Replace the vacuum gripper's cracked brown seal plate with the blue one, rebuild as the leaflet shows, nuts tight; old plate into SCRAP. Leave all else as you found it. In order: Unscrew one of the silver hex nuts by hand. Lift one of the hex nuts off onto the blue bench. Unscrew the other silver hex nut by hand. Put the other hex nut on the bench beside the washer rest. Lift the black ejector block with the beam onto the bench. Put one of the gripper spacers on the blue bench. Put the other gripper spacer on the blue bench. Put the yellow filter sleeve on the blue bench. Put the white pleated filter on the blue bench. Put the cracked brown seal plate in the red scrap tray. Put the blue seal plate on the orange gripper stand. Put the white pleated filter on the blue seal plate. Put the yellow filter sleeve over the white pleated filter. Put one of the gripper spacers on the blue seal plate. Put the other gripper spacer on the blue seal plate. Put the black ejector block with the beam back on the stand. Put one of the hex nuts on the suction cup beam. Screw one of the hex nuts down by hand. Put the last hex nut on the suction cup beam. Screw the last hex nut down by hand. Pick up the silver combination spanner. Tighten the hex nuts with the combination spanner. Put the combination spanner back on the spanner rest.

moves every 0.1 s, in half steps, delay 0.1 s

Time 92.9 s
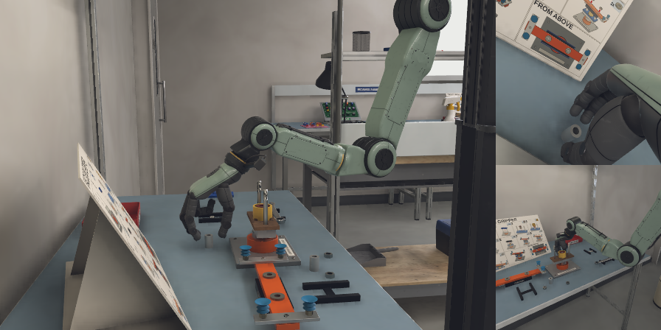C510 R475585530500600500401500488044t519525649i531588650m508588650r486549579e581549571

R514412496502494499500
R525408491502488499500
R536410486499482498500
R552418482499474498500
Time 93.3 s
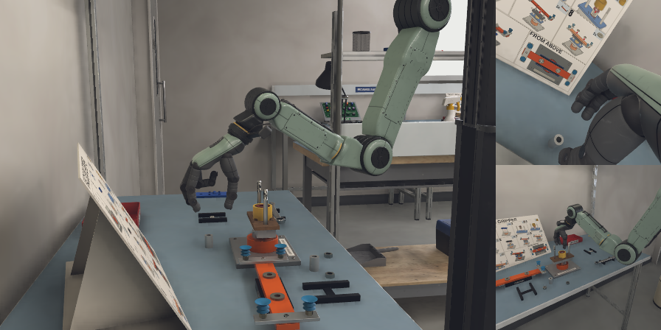C510 R478567529499600500401499483056t519519649i531594650m508593650r486549579e578548569

R561428479501470497500
R569440476501468497500
R571452475501466497500
R567472476501466497500
